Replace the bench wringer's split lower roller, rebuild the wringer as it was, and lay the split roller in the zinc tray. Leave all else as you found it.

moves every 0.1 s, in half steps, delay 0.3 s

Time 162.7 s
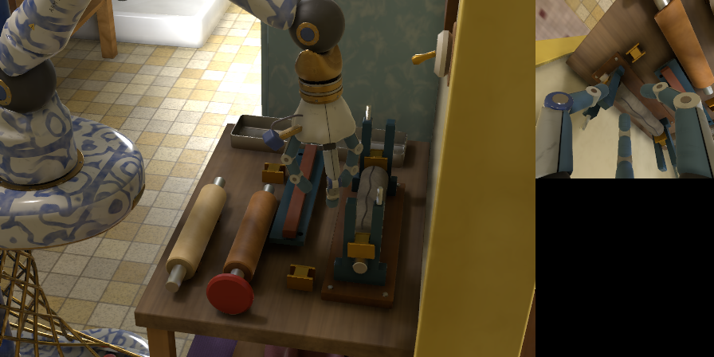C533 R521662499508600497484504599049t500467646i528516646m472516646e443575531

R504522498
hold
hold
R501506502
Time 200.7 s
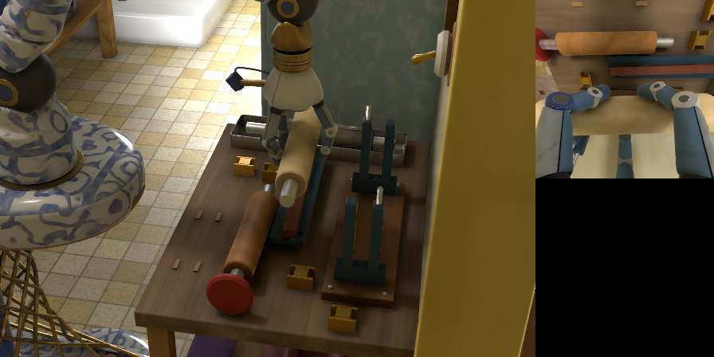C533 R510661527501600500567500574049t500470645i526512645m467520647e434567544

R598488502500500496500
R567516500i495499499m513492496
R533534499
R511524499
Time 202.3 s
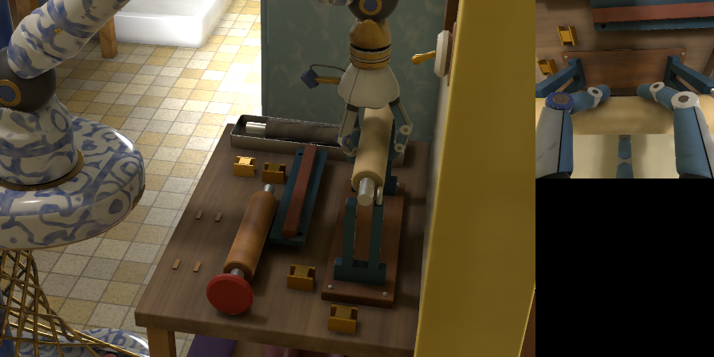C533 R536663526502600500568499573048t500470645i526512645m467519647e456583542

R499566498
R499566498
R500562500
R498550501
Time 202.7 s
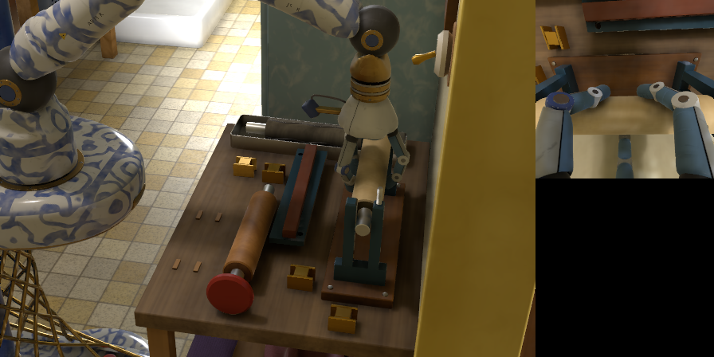C533 R536677526499600500568500573048t500470645i525512644m467519647e460587541

R498534501
R500524500
R500518500
R500508500
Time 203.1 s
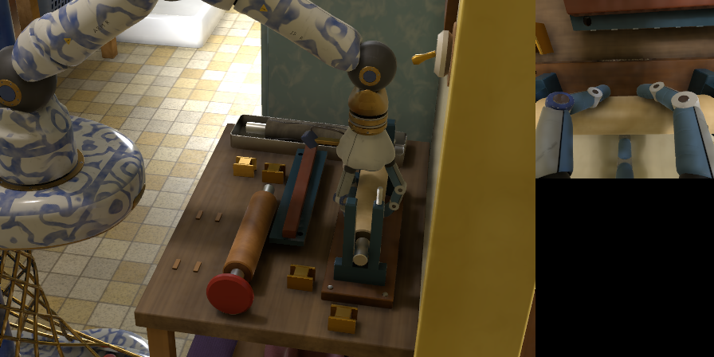C533 R536690526500600500568500573048t500470645i525512644m467519647e463592540

hold
hold
R498500501t500502499i497501499m506496498
Rt500501500i499500500m501500500
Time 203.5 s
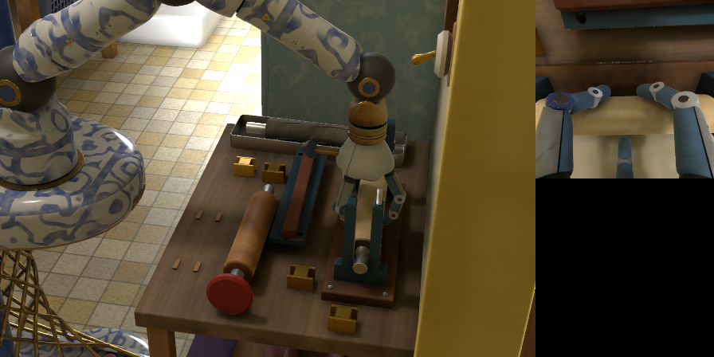C533 R536693526500600500568500573048t500470645i525512644m467519647e464594540

Rt500499500i501501500m499500500
R500498500t500498500i502501500m499501500
Rt500497500i503502500m499501500
Rt500496500i503502500m498501500
Rt500489501i510507502m493504500
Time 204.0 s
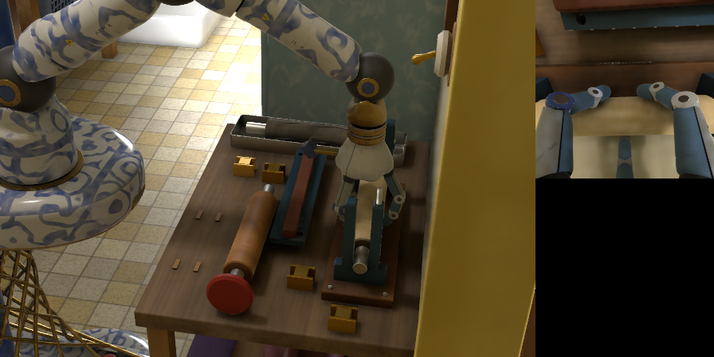C533 R536694527500600500568500573049t500470645i526512644m465520647e464593540

Rt500484501i514510502m489506500
Rt500486501i513510501m492505499
Rm497502499
Ri504503500m501499499
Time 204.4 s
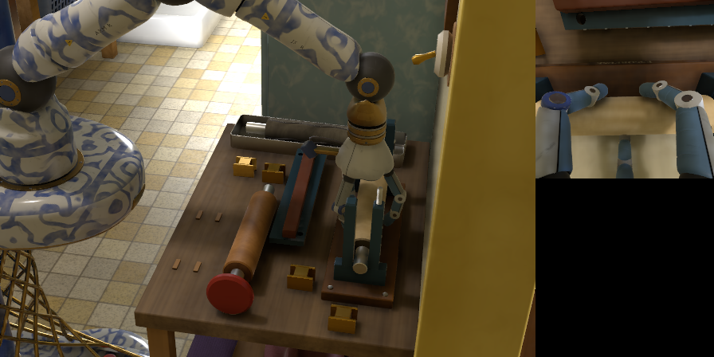C533 R536693526500600500568500573059t500464645i530515645m462522647e464593540

Rm502499500
R500482500
R500452500i500501500
R488430511500494500500t500506500i495498500m505497500
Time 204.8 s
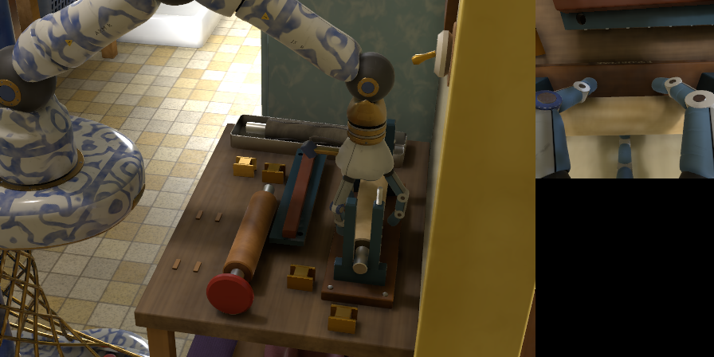C533 R536693526500600500568500573083t500451646i542524646m456526646e464593540

R469428527499482498500t500511500i490495500m509494500
R450436548496472497500t500512500i490494500m510494500
R435450562495470496500t500510500i490494500m510494500
R431470567496468497500t500503499i496497499m505498499
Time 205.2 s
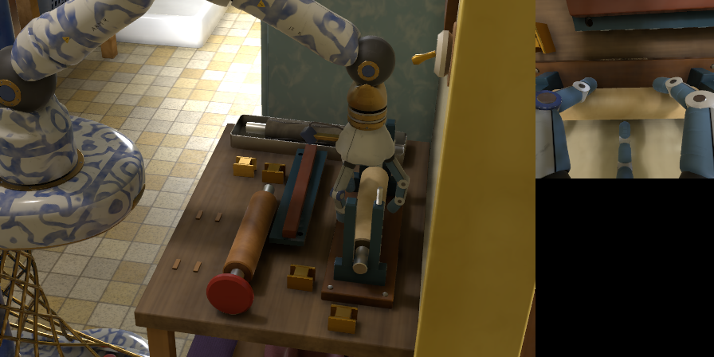C533 R535685527500600500567500574081t500452646i542524646m458525646e461589541

R435492562496468497500t500501500i499499500m501500500
R441506557496466497500t500501500i499500500m501500500
R446512552495464496500t500505499i495497499m505497499
R442518554495462496500t500501500i499499500m501499500
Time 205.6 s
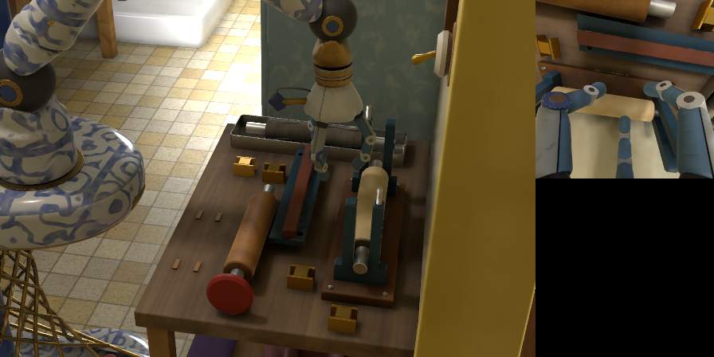C533 R523674539504600497550500587056t500464646i531518646m468518646e447575546

R435526562495462496500t500501500i498499500m502499500
R430530569495462496500t500504499i495497499m505497499
R428530570496462497500t500501500i499499500m501499500
R426530571496462497500t500499501i501501501m499501501
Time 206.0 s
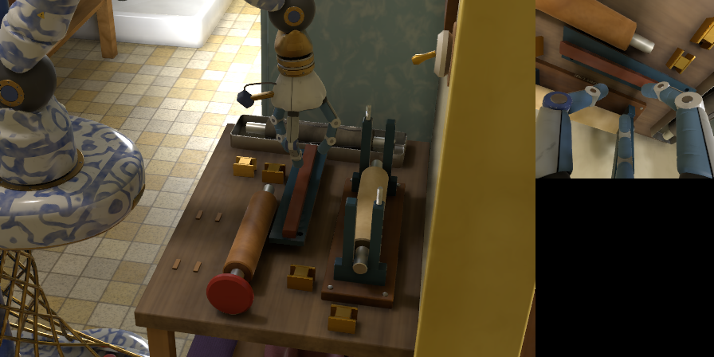C533 R511677551509600496525502597050t500467646i529516646m471517646e437568550

R426530571495462496500i503502501
R427528568495462496500
R435526562495462496500
R447530550496470497500
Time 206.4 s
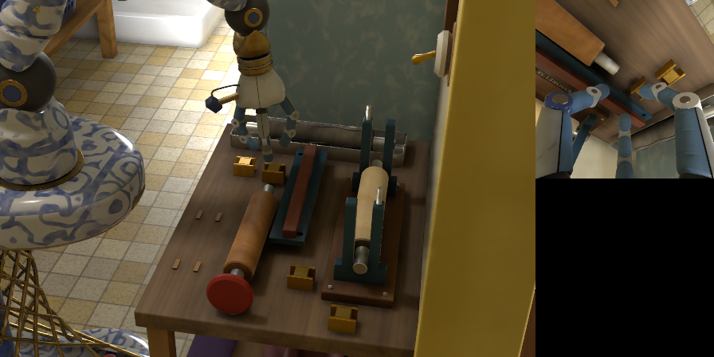C533 R496683566513599496497505600047t500468646i527515646m473516646e429565555

R467536532499484498500
R484530517
R492516506
R498504501
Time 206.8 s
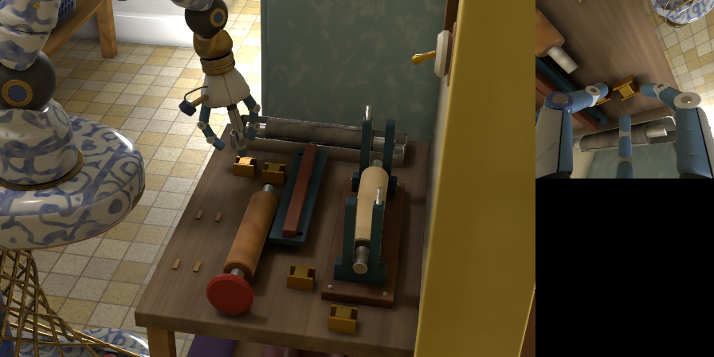C533 R482689579518598496472509595051t500466647i529517646m471517647e425563560

hold
hold
hold
R499506498500498500500
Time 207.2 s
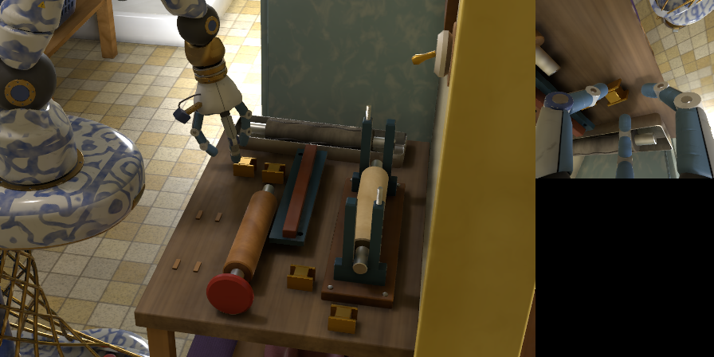C533 R479693581518598497469509595051t500466647i529517646m471517647e427564562

R501516497498496501500
R502522499
R500522500
R500520500
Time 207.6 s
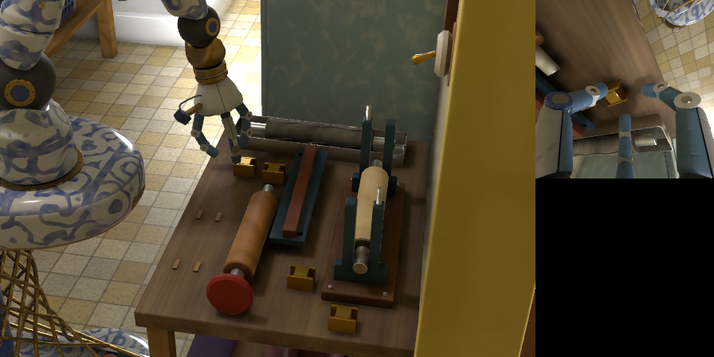C533 R480694581518598497469509595051t500466647i529517646m471517647e428564562

R500518500
R499512498
hold
hold
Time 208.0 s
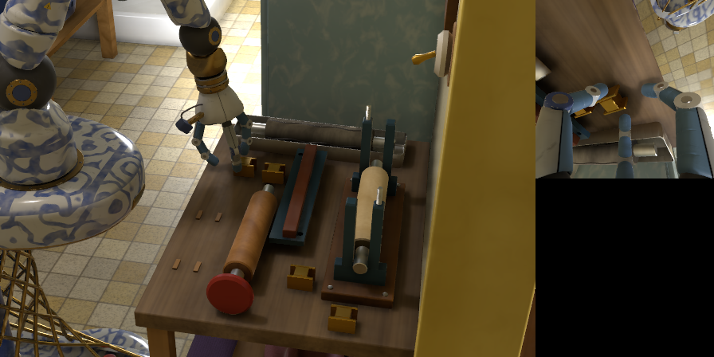C533 R480699581518598496468509594051t500466647i529517646m471517647e432566564

Rt500503500i498499500m503498500
Rt500509500i493496500m507495500
Rt500512500i490494500m511493500
Rt500513500i490494500m511494500
Rt500504500i490494500m511494500
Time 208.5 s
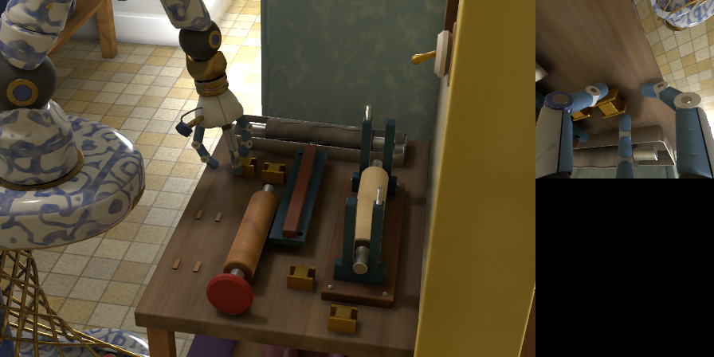C533 R480700581518598496468510594050t500467647i529517646m471517647e433567565

Rt500502499i495497500m503498499
Rt500505497i498499498m506494496
R500500500t500510496i496498496m509492494
Rt500511496i494497496m511491494
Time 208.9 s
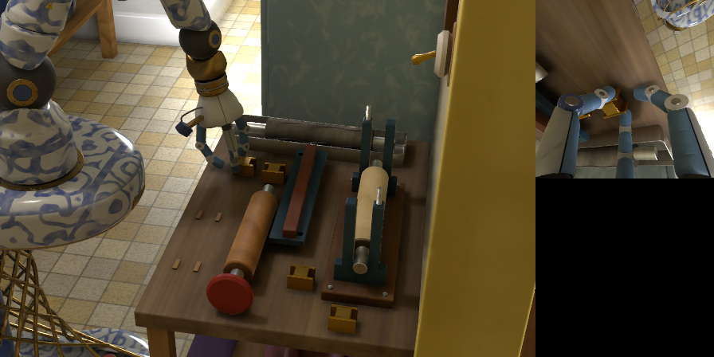C533 R480700581518598496468510594030t500477648i518510647m480513648e433567565

Rm510490494
Ri498499499m508489495
Rm508488495
hold
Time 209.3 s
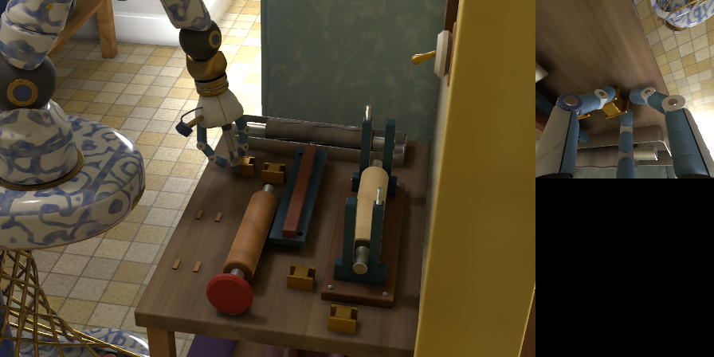C533 R480700581518598496468510594024t500477647i513508643m482514647e433567565

R500498500m507487495
R500488500
R500476500
R504464498
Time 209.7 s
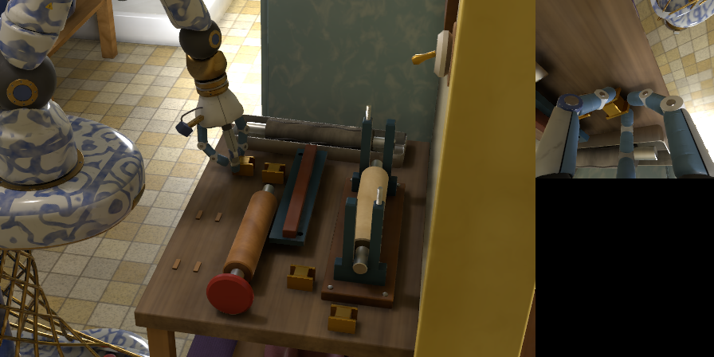C533 R480700581518598496468510594022t500478647i511506642m482515647e433567565

R511452495
R533438485m506486495
R554432477501500497500
R565428474500500496500
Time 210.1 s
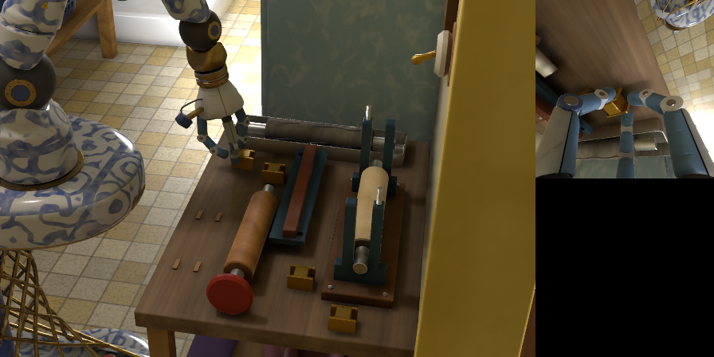C533 R480694580518598496468510594022t500478647i511506642m482514647e430565563

R568426474497502495500
R570424474497500495500
R571424473499500494500
R570424471
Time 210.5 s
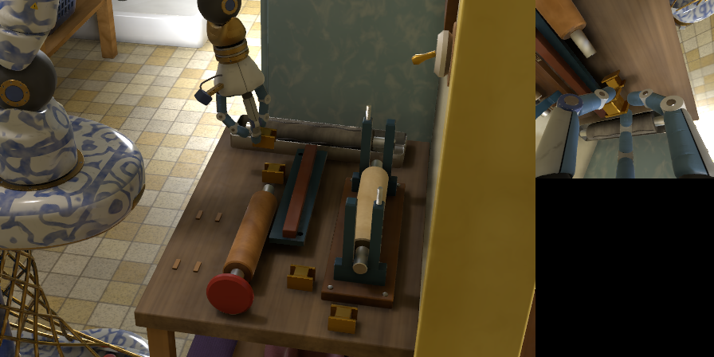C533 R491680576520598496468510594023t500477647i511506642m481513647e424563557

R569426472497502495500
R571426473
R571428473499500494500
R573432472499500494500
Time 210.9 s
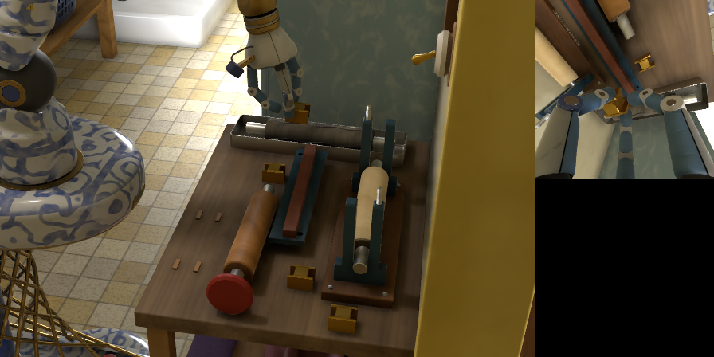C533 R507664570522597496469512594023t500477647i511506642m481513647e423562555

R577440470498500492500
R583466469e551522499
R582494467499500494500
R566516475
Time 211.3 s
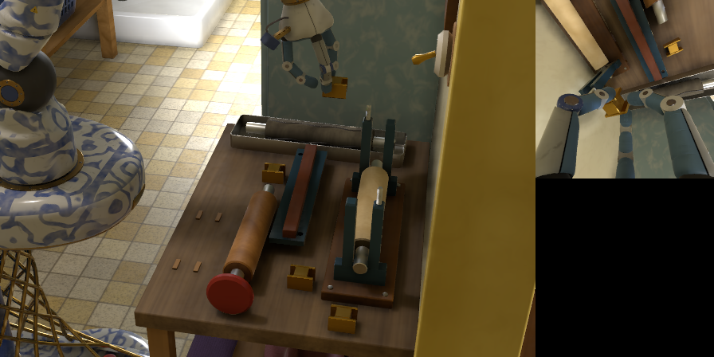C533 R522649564526596494470514594023t500477647i511506642m481513647e428564553

R541526484
R519520493
hold
hold
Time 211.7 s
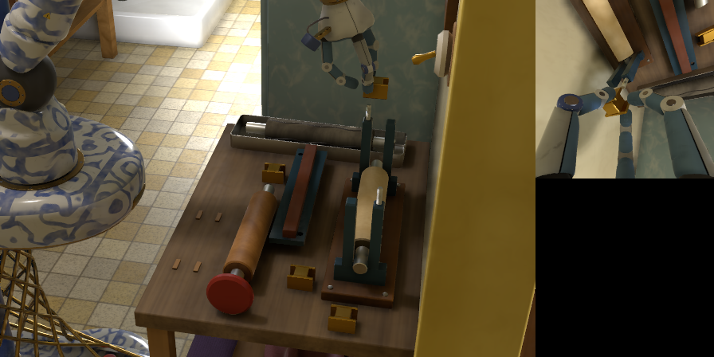C533 R538649558528596494470515594023t500477647i511506642m481513647e440570552

hold
R499510498500504500500
R497522499
R497532499
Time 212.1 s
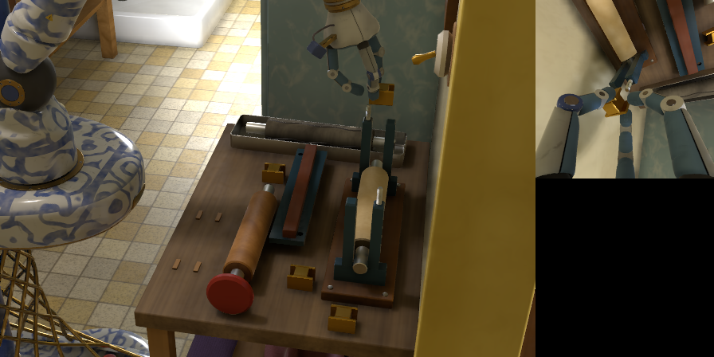C533 R539651558529596494470515594023t500477647i511506642m481513647e442571551

R497534499500502500500
R500528500
R501522502
R498522501t501509496m506487495
